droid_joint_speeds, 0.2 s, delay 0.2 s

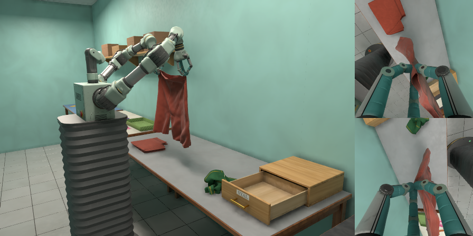R joints 137 36 -102 76 -113 128 38, 527 -261 639, 26 0 -96, -68 70 -18, 0, tips 0 -7 142, 8 3 143, -6 2 142. L joints 131 18 -92 72 -115 130 14, 526 95 640, 26 1 -97, 96 9 26, 1, tips 0 10 143, 6 -5 142, -7 -4 141. Torso joints 495. Base. Camera -366 -1632 691, 51 84 -20, 85 -52 -3

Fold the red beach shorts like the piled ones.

[-0.04, 0.01, -0.02, -0.08, 0.00, -0.02, -0.07, 0.80, 0.000, 0.000, 0.000, 0.000, 0.000, 0.000, 0.000, 0.000, 0.000, -0.02, -0.09, -0.03, -0.12, -0.01, -0.01, -0.04, 0.82, 0.000, 0.000, 0.000, 0.000, 0.000, 0.000, 0.000, 0.000, 0.000, 0.000, 0.128, -0.147, 0.01]
